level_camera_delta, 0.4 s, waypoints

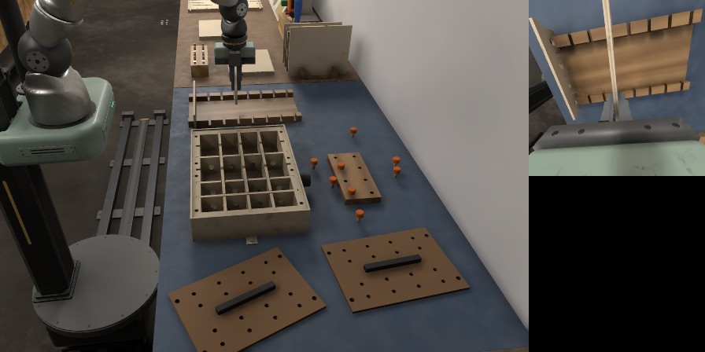R -75 591 1212, 1 100 -1, 100 0 5, 5. Base. Camera 1458, 1 60 80, 100 -1 0

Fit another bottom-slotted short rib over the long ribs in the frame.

R503489405501548501495 B500500500
